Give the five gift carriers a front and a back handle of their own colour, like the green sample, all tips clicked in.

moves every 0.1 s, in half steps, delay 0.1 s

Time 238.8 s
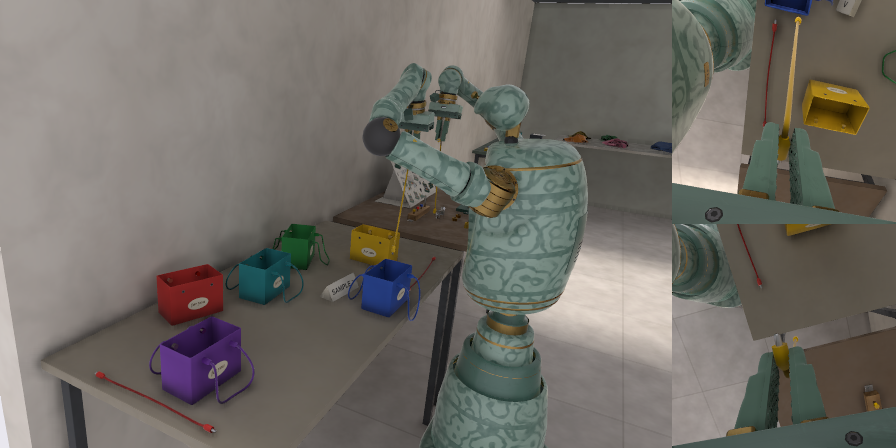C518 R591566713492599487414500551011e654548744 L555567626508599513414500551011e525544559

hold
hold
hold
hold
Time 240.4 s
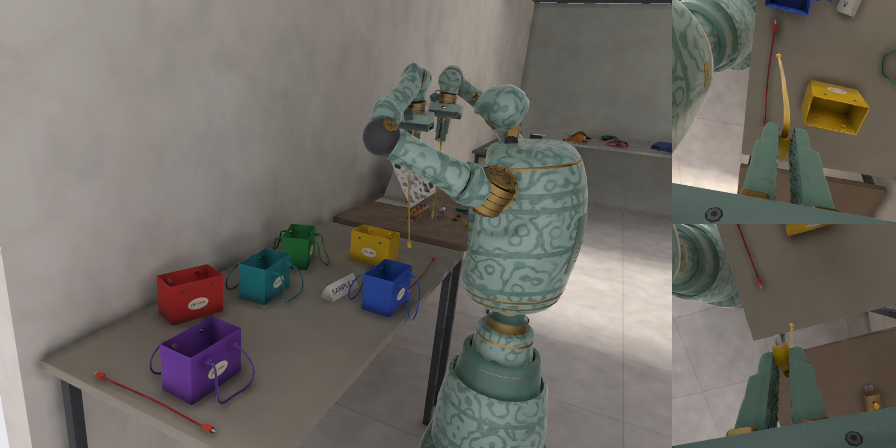C518 R591566713492599487414500551011e654548744 L555567626508599513414500551011e525544559

hold
hold
hold
hold
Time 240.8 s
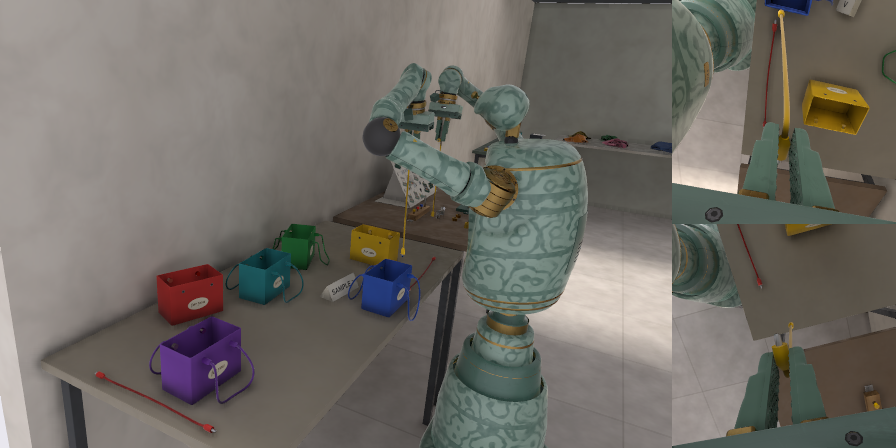C518 R591566713492599487414500551011e654548744 L555567626508599513414500551011e525544559

hold
hold
hold
hold
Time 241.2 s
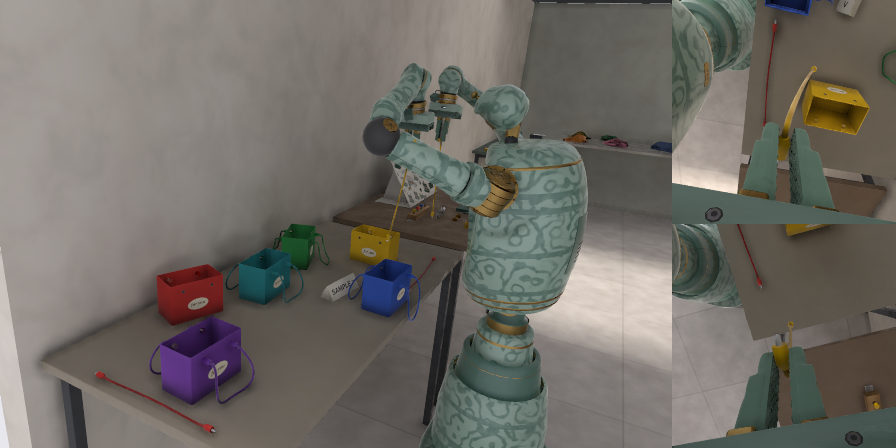C518 R591566713492599487414500551011e654548744 L555567626508599513414500551011e525544559

hold
hold
hold
hold
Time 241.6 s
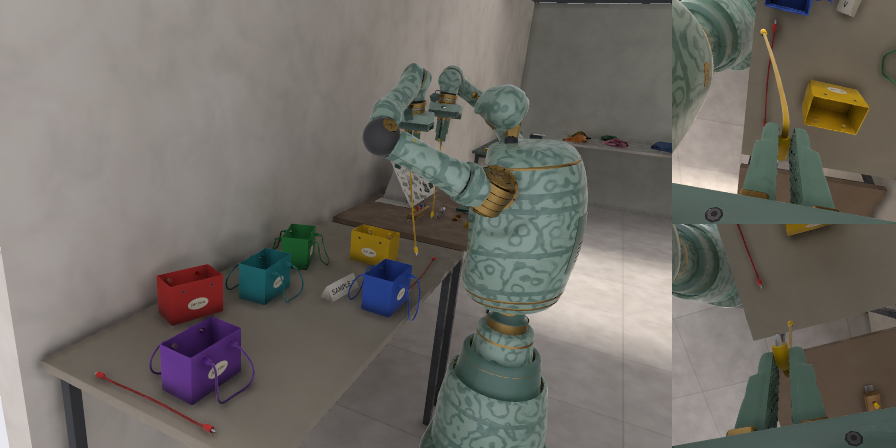C518 R591566713492599487414500551011e654548744 L555567626508599513414500551011e525544559

hold
hold
hold
hold
